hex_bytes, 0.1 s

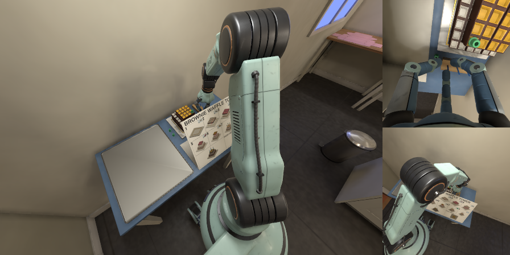R 76 569 560, -5 100 1, -34 -3 94, 21, tips 0 -18 146, 16 9 147, -16 9 147. Base. Camera 700, 0 80 60, 100 0 0

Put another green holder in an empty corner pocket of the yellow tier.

7637E68F781B7DA959DB3800800800800800800800800800800800800
